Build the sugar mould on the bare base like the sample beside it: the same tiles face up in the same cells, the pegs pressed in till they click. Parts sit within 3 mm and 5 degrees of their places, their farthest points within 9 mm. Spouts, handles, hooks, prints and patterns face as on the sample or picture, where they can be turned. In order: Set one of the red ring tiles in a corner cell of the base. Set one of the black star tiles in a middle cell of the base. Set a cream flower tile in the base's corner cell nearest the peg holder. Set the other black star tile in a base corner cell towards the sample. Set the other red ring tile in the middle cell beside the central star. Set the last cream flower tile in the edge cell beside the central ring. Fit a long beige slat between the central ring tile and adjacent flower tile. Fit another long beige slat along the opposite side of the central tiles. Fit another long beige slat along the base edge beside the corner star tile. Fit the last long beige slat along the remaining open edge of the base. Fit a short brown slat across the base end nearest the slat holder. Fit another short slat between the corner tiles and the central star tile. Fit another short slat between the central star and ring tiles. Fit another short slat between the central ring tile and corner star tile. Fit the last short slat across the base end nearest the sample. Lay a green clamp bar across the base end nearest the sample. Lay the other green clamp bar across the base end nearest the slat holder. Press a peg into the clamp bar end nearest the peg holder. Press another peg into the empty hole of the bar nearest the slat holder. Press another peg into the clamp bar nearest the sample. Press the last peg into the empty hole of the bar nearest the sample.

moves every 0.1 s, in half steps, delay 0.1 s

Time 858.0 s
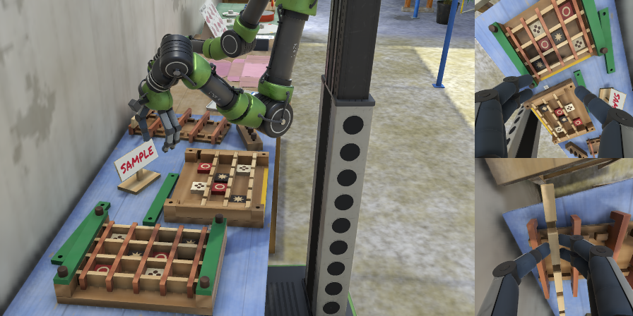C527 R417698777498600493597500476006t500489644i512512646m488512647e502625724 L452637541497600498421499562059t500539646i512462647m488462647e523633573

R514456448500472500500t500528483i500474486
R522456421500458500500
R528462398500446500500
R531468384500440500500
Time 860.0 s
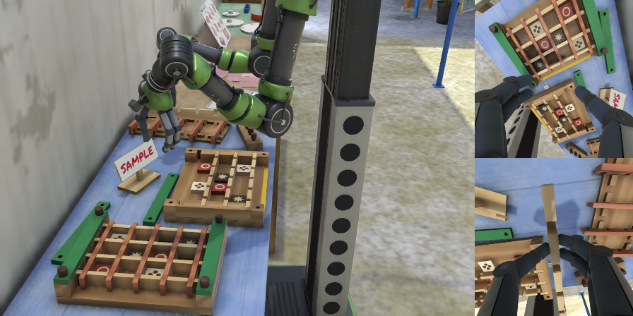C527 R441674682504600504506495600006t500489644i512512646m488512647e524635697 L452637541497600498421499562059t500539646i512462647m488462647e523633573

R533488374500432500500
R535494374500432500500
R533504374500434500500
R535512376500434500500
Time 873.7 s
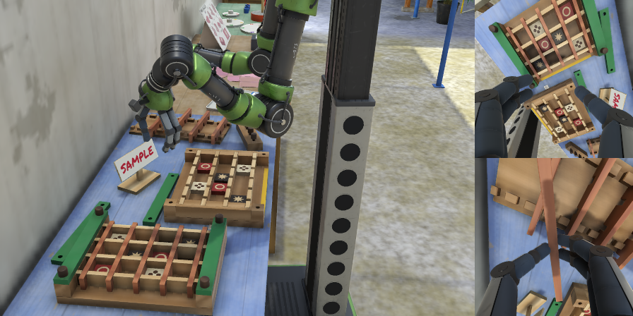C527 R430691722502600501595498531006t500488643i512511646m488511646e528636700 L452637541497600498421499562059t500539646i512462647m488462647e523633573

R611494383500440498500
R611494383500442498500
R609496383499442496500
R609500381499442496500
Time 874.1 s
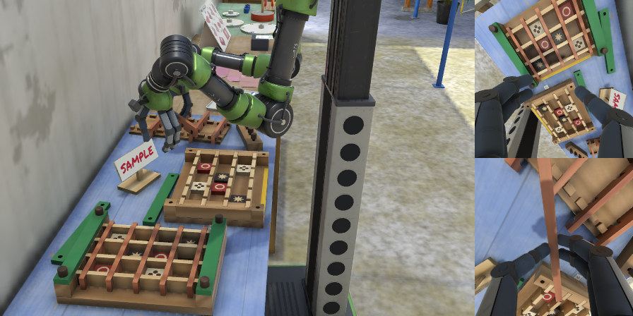C527 R449690701502600503578497562006t500488643i512511646m488511646e547635695 L452637541497600498421499562059t500539646i512462647m488462647e523633573

R611502381501440496500
R611502383500440498500
R611500383500440498500
R610502385500442498500
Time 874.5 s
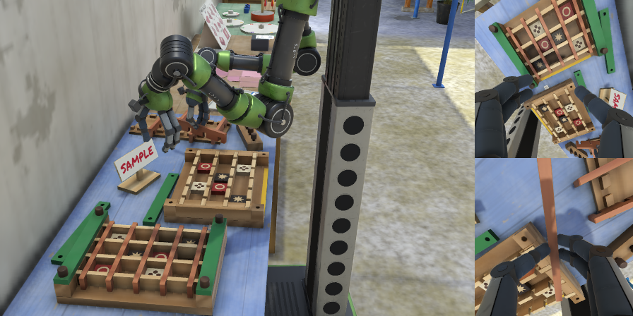C527 R468690680502600505551494586006t500488643i512511646m488511646e562632699 L452637541497600498421499562059t500539646i512462647m488462647e523633573

R603510392500446498500
R592518404498452498500
R569530430498464498500
R543538456498478498500
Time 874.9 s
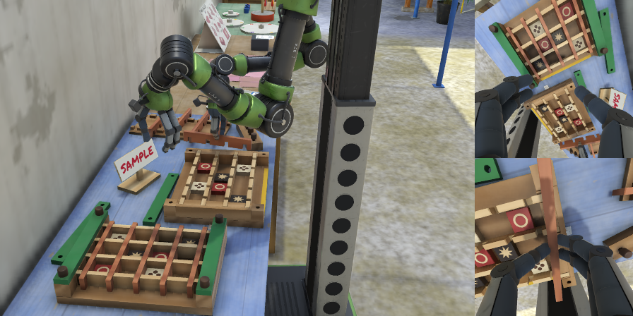C527 R486691661501600507520493598006t500488643i512511646m488511646e567630712 L452637541497600498421499562059t500539646i512462647m488462647e523633573

R523532478
R510516492498496500500t500526485i500475487
hold
hold
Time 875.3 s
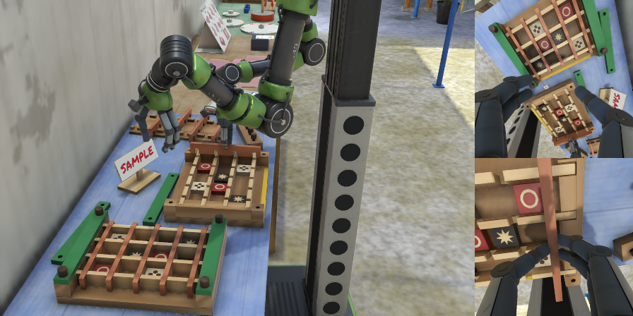C527 R491696655501600507510493599006t500488643i512511646m488511646e565630715 L452637541497600498421499562059t500539646i512462647m488462647e523633573

hold
hold
hold
R502500502
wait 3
R504510503
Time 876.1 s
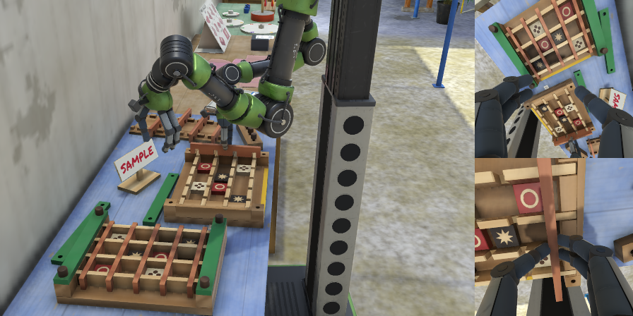C527 R491696655501600506510494599006t500488643i512511646m488511646e565630715 L452637541497600498421499562059t500539646i512462647m488462647e523633573

R503522505500500498500
R503530505
R502532502
R502528500
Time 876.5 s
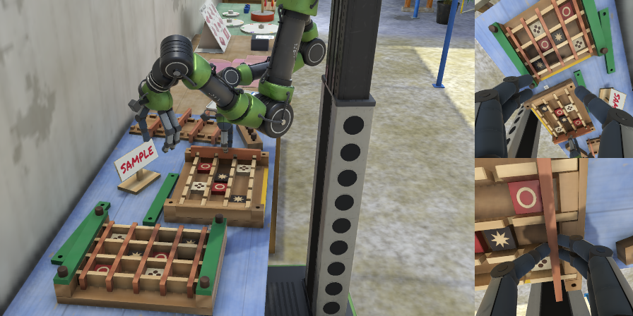C527 R492700656502600507510493599006t500488643i512511646m488511646e565630715 L452637541497600498421499562059t500539646i512462647m488462647e523633573

R502522500
R502520500
R502520502
R502514502
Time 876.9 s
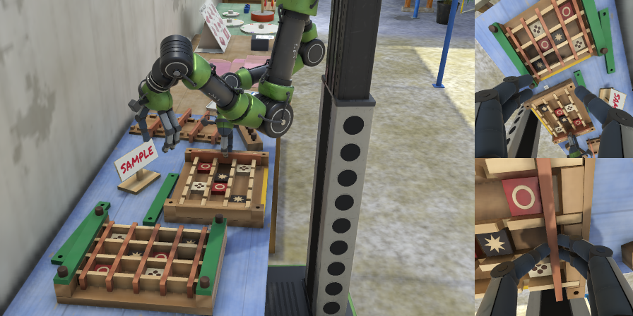C527 R492705656502600507510493599006t500488643i512511646m488511646e564630714 L452637541497600498421499562059t500539646i512462647m488462647e523633573

hold
hold
hold
R502498500t500514494i500487494m500486494
R502496500t500499500i500499500m500499500
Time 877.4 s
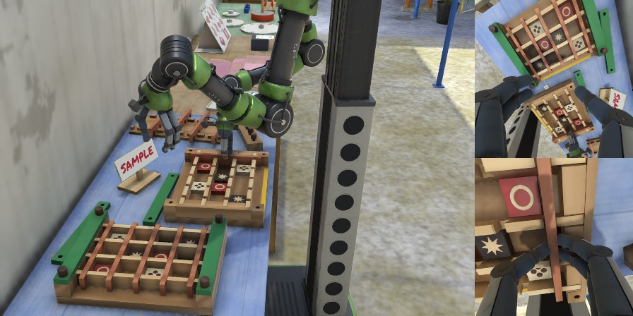C527 R492706656502600507509493599006t500488643i512511646m488511646e564630714 L452637541497600498421499562059t500539646i512462647m488462647e523633573

Rt500499500i500501500m500501500
Rt500498500i500503500m500503500
hold
hold
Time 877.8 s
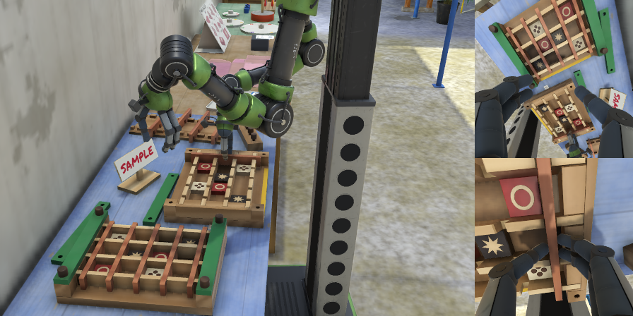C527 R492706656502600507510493599012t500484644i512513646m488513647e564630714 L452637541497600498421499562059t500539646i512462647m488462647e523633573

Rt500499500i500503500m500504500
Rt500499501i500503500
R504498501t500498501i500503500
R502484502
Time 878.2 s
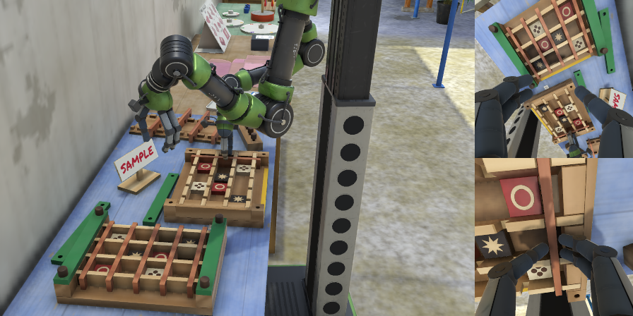C527 R492706656502600507510493599015t500484644i512516646m488516646e564630714 L452637541497600498421499562059t500539646i512462647m488462647e523633573

R499466504
R483454525498512502500
R463452552498526502500t500499500
R441466582498544502500
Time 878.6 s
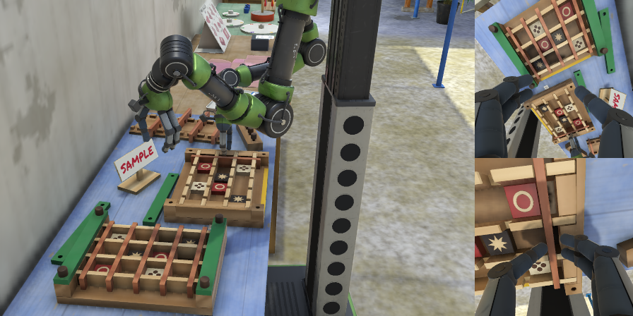C527 R490700658502600506513494599018t500482645i512517646m488517646e565630714 L452637541497600498421499562059t500539646i512462647m488462647e523633573

R426482606500554500500
R416494618500562500500
R410500623500564502500
R408502625500566502500
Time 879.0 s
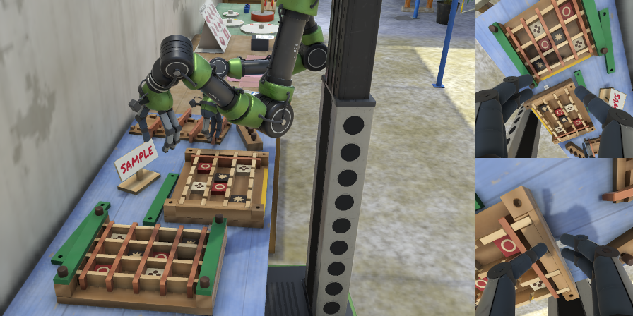C527 R477697676504600503545495589019t500482645i512517646m488517646e568630703 L452637541497600498421499562059t500539646i512462647m488462647e523633573

R410504627500566502500
R410504627502566502500
R410506627501566504500
R408504626501566504500
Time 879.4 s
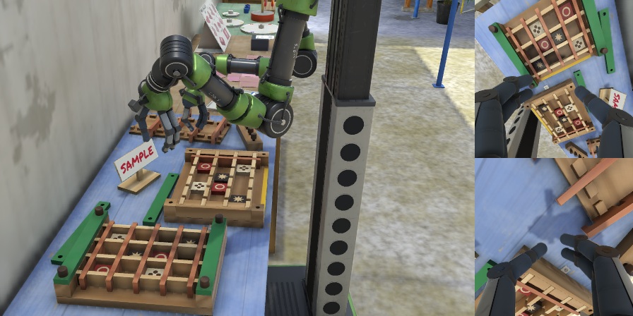C527 R460698698504600501576496565019t500482645i512517646m488517646e558633694 L452637541497600498421499562059t500539646i512462647m488462647e523633573

R408504626501566504500
R408504625502566502500
R408504625502564502500
R408504625502564502500
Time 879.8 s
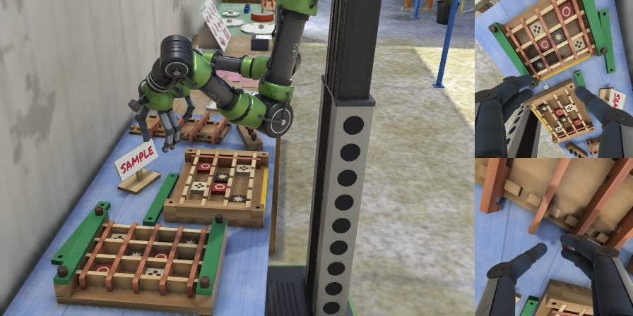C527 R444699720503600499595498530019t500482645i512517646m488517646e543636695 L452637541497600498421499562059t500539646i512462647m488462647e523633573

R408504625503564505500
R414510615503562505500
R423516603504556503500
R442528574502542502500
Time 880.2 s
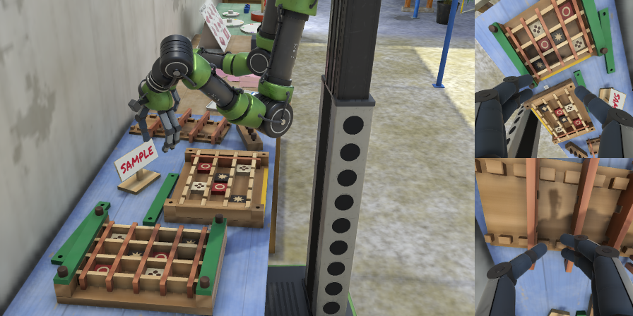C527 R429700741501600499600499492019t500482645i512517646m488517646e525635702 L452637541497600498421499562059t500539646i512462647m488462647e523633573

R464536548502526502500
R483530523
hold
hold
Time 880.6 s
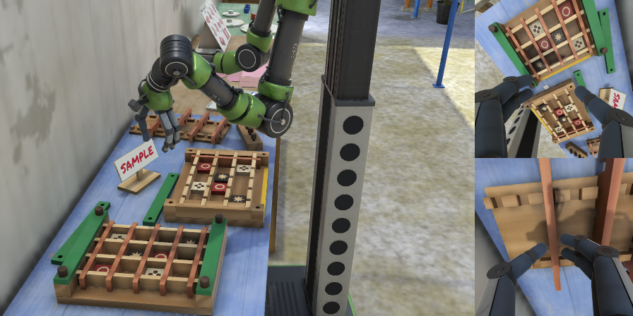C527 R422706750500600499597500476019t500482645i512517646m488517646e516633708 L452637541497600498421499562059t500539646i512462647m488462647e523633573

hold
hold
hold
hold
R500510498
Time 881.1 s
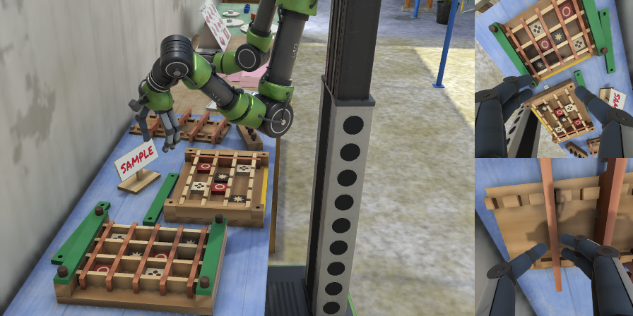C527 R422706750500600500597500476019t500482645i512517646m488517646e515633708 L452637541497600498421499562059t500539646i512462647m488462647e523633573

R500520498500502500500
R500526500
R502526500
R502518500
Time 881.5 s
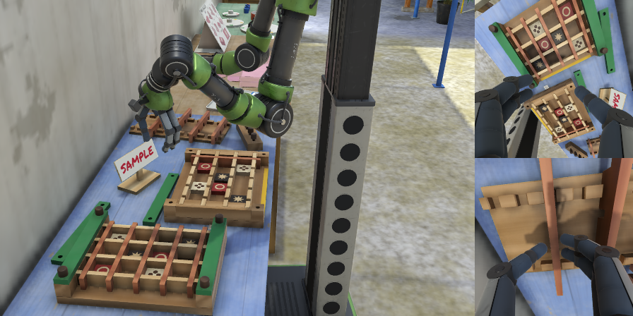C527 R422709750500600500597500476019t500482645i512517646m488517646e514633708 L452637541497600498421499562059t500539646i512462647m488462647e523633573

hold
hold
hold
R502500500t500503500i500497500m500496500
R502502500i500496500
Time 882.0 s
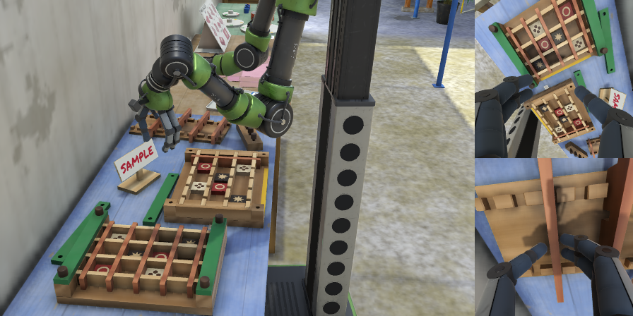C527 R422711750500600500597500476018t500482645i512517646m488517646e514633708 L452637541497600498421499562059t500539646i512462647m488462647e523633573

Rt500503500m500495500
Rt500503500i500496500m500495500
Rt500503501i500496500m500495500
Rt500499501i500496501m500501500
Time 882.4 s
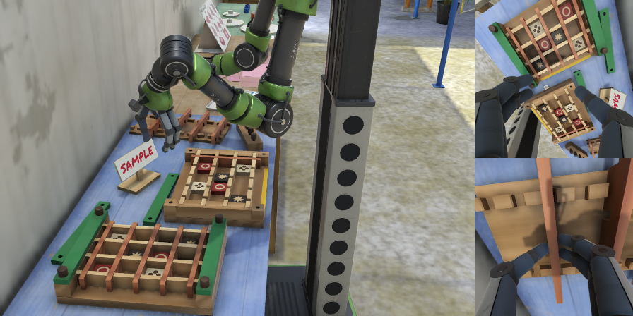C527 R422712750500600500597500476011t500485645i512513646m488513647e514632708 L452637541497600498421499562059t500539646i512462647m488462647e523633573

Rt500504498i500497499m500495498
R502496500t500517491i500487494m500485493
R500482500t500528484i500479489m500477489
R500462500t500530482i500477487m500475487
R502446500t500528483
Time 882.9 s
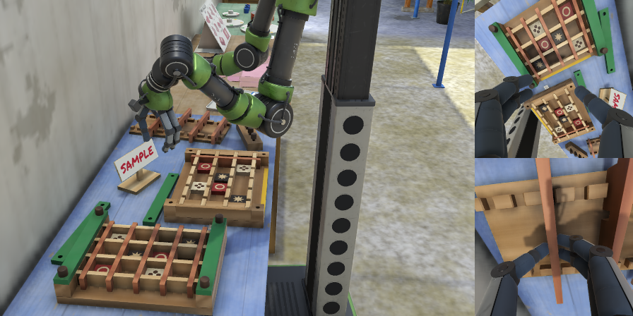C527 R422711750500600500597500476007t500487644i512511646m488511646e514633708 L452637541497600498421499562059t500539646i512462647m488462647e523633573

R505436497500498500500i500477488
R517434477500488500500t500527484
R532436451500478500500
R553450419500464498500
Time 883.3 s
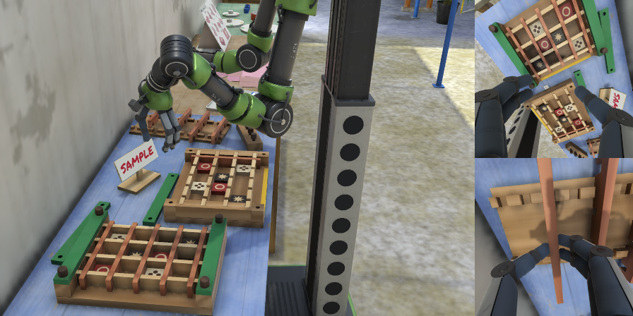C527 R423701749500600500597500478006t500488643i512511646m488511646e517633707 L452637541497600498421499562059t500539646i512462647m488462647e523633573

R568464393498452498500
R577478377498444498500
R583484370498442498500
R583488368501442496500
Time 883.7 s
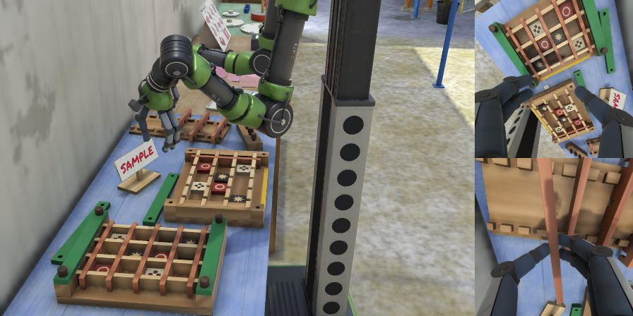C527 R433693732501600500600499504006t500488643i512511646m488511646e530636700 L452637541497600498421499562059t500539646i512462647m488462647e523633573

R583488368501440496500
R583490368498440498500t500526485i500476487
R585492368498440498500
R585496368498440498500
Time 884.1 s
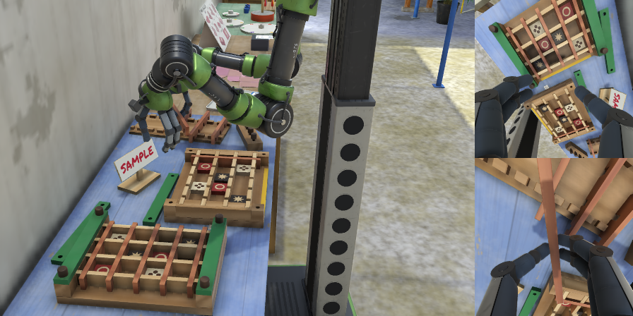C527 R447691708502600502592497539006t500488643i512511646m488511646e547635695 L452637541497600498421499562059t500539646i512462647m488462647e523633573

R585498368498440498500
R585500368498440498500
R585502368500442498500
R583502368501442496500
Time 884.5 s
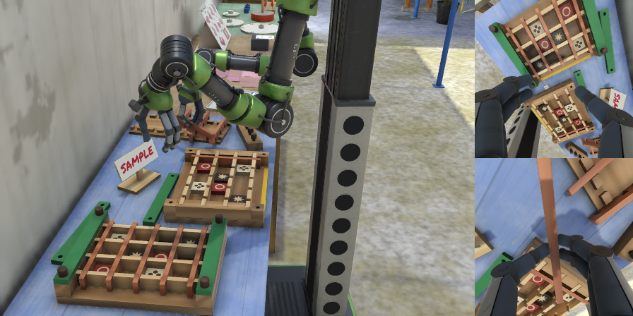C527 R462691685502600503572496569006t500488643i512511646m488511646e560633698 L452637541497600498421499562059t500539646i512462647m488462647e523633573

R583502368501440496500
R583500368500440498500
R583502370500442498500
R579508379498446498500
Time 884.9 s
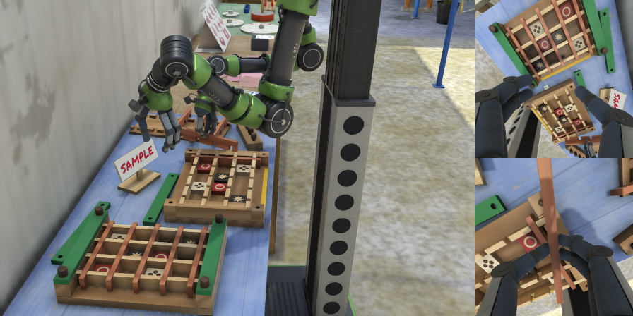C527 R476691661502600506543493590006t500488643i512511646m488511646e562632708 L452637541497600498421499562059t500539646i512462647m488462647e523633573

R570518392498452498500
R552530421498464498500
R534536450498478498500
R517528477498490500500
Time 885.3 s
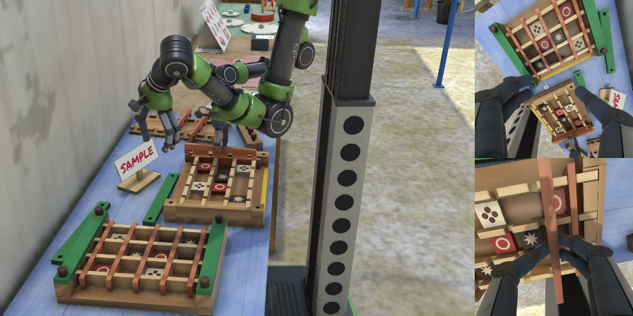C527 R488693642501600508514492599006t500488643i512511646m488511646e554633713 L452637541497600498421499562059t500539646i512462647m488462647e523633573

R508514491
hold
hold
hold
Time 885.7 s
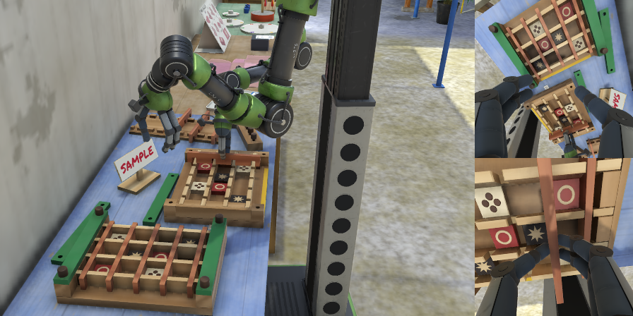C527 R490697639500600507510493599006t500488643i512511646m488511646e553633713 L452637541497600498421499562059t500539646i512462647m488462647e523633573

R502512502
R502526502
R502534502t500526486i500475486m500474486
R502534502
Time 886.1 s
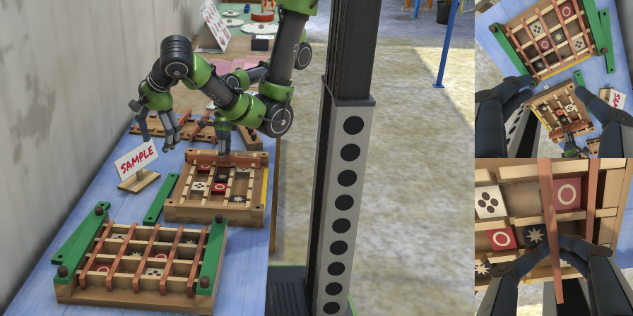C527 R490700639501600507510493599006t500488643i512511646m488511646e553633713 L452637541497600498421499562059t500539646i512462647m488462647e523633573

R502530502
R502526500
R502528500
R502528500
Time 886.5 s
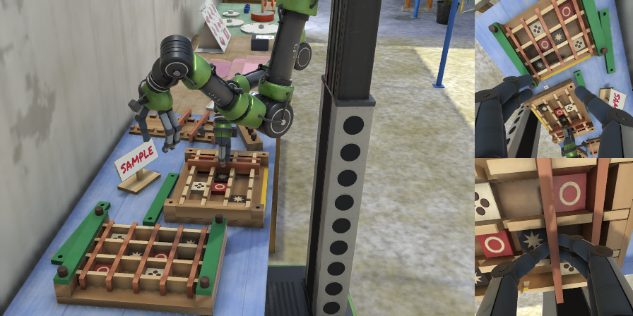C527 R490705639501600507510493599006t500488643i512511646m488511646e552633713 L452637541497600498421499562059t500539646i512462647m488462647e523633573

R502520502
hold
R500502500
hold
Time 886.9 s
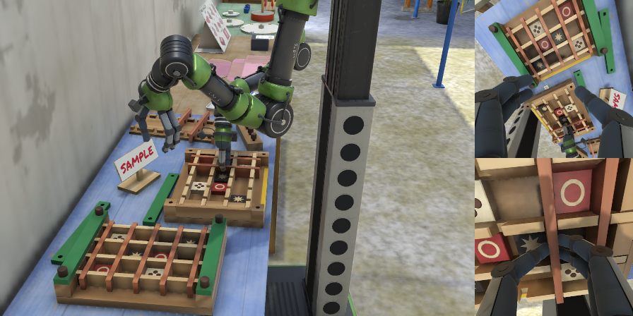C527 R490709639501600507510493599006t500488643i512511646m488511646e552633712 L452637541497600498421499562059t500539646i512462647m488462647e523633573

hold
R502500500t500520490i500481490m500480490
R502502500t500507497i500493497m500493497
Rt500499500i500501500m500501500
Rt500498500i500502500m500502500
Rt500497500i500502500m500503500
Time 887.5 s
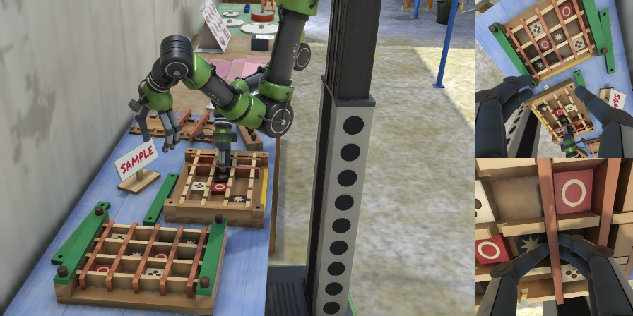C527 R490709639501600507510493599009t500487644i512512646m488512646e551634712 L452637541497600498421499562059t500539646i512462647m488462647e523633573

hold
Ri500501500
R502496502t500501500
R502480502t500500501i500503500m500502500
R499460506500502500500t500499501
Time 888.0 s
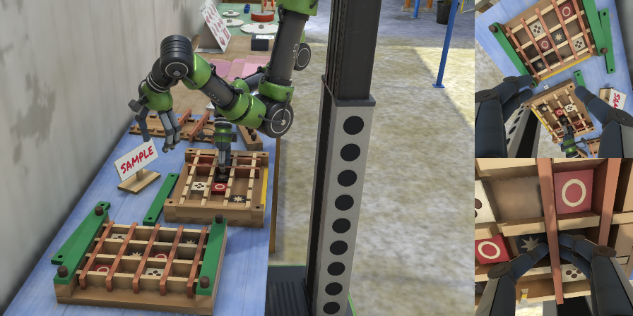C527 R490709639501600507510493599014t500484644i512515646m488515646e551634712 L452637541497600498421499562059t500539646i512462647m488462647e523633573

R488440520498512500500t500498501m500502500
R473434544498524500500
R450450578498540500500t500498501i500501500
R432472607500554500500
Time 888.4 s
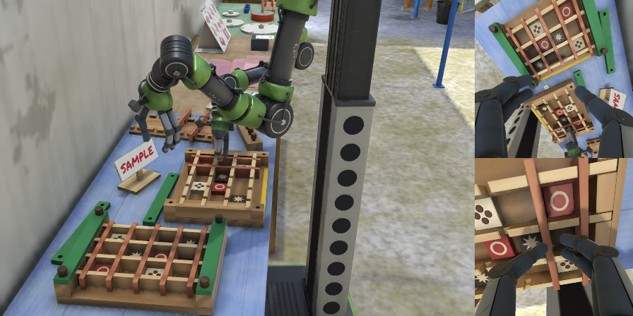C527 R487699644501600506519494598017t500483645i512517646m488517646e554633713 L452637541497600498421499562059t500539646i512462647m488462647e523633573

R422490625500562500500
R422498635500564502500
R427500641500564502500
R433500644499564504500
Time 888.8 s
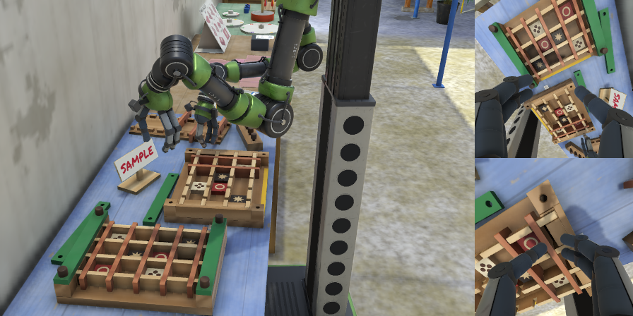C527 R473697665504600503553495585019t500482646i512518646m488517646e561632707 L452637541497600498421499562059t500539646i512462647m488462647e523633573

R439502645499564504500
R444504648501564504500
R446506648502564502500
R448506651502564502500
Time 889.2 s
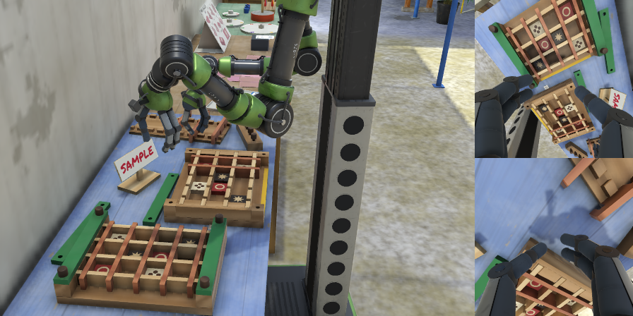C527 R462697691503600501581497558019t500482646i512518646m488517646e562632697 L452637541497600498421499562059t500539646i512462647m488462647e523633573

R446506650502566502500
R446506650502568502500
R448506651502568502500
R448508649504568503500
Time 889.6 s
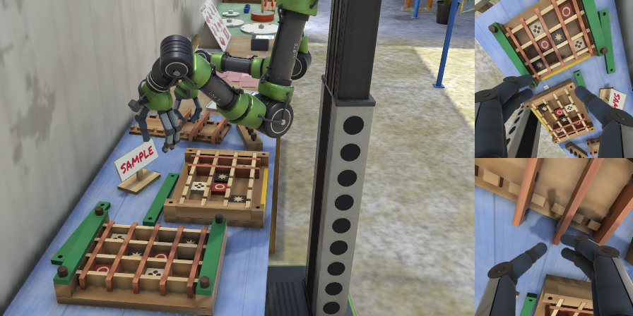C527 R453698717502600499598498521019t500482646i512518646m488517646e552635692 L452637541497600498421499562059t500539646i512462647m488462647e523633573

R452514637504564503500
R458522620504558503500
R470532588504542503500
R481538553502526502500
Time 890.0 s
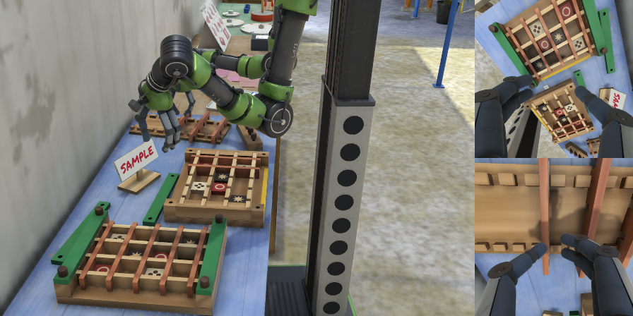C527 R445701740501600499599499484019t500482646i512518646m488517646e539636696 L452637541497600498421499562059t500539646i512462647m488462647e523633573

R491528525
hold
R502502502502502500500
hold
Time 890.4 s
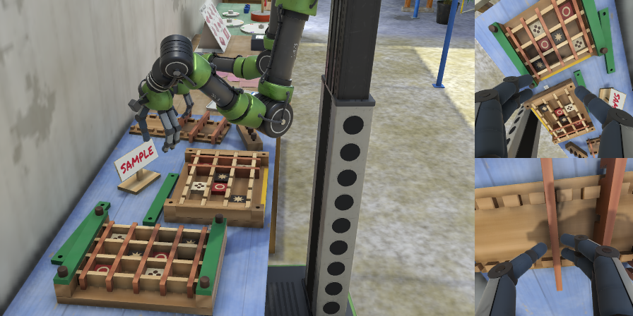C527 R443706745500600499597500476019t500482646i512518646m488517646e534636698 L452637541497600498421499562059t500539646i512462647m488462647e523633573

hold
R500510500
R500520500
R500528500
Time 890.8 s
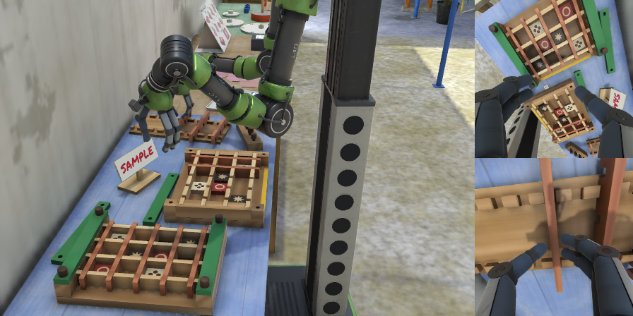C527 R443707745500600500597500476019t500482646i512518646m488517646e534636698 L452637541497600498421499562059t500539646i512462647m488462647e523633573

R502528500
hold
R504508501
hold
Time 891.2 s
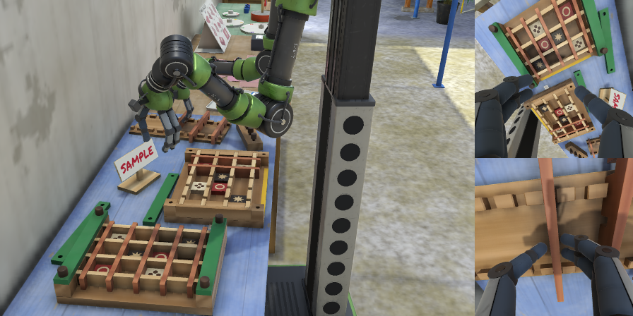C527 R443711745500600500597500476019t500482646i512518646m488517646e533636699 L452637541497600498421499562059t500539646i512462647m488462647e523633573

R502500500
hold
Rt500504500i500496500m500496500
R502500500500498500500t500505500m500495500
R502502500t500505500i500495500
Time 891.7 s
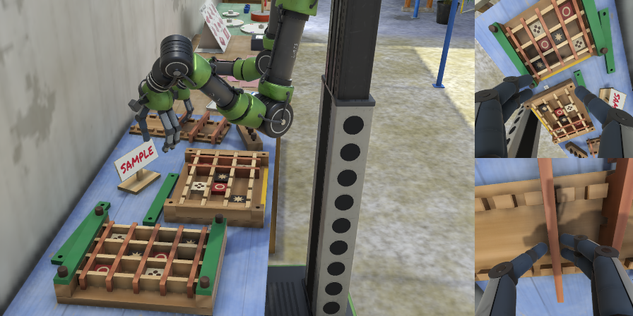C527 R443711745500600500597500476016t500483646i512516646m488516647e533636699 L452637541497600498421499562059t500539646i512462647m488462647e523633573

Rt500505500i500495500m500495500
Rt500501500i500495500m500499500
Rt500506497i500496498m500495498
Rt500519491i500487494m500486494
Rt500529483i500479489m500478489
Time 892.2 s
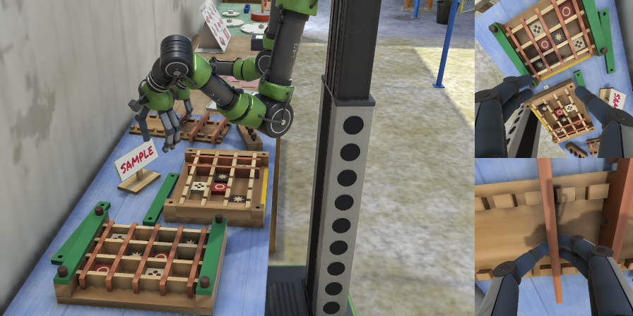C527 R443711745500600500597500476010t500486646i512513647m488513647e533636699 L452637541497600498421499562059t500539646i512462647m488462647e523633573

R500496500t500531481i500476488m500476488
R502480500i500475487m500475487
R502462500t500528482
R502446500t500528483
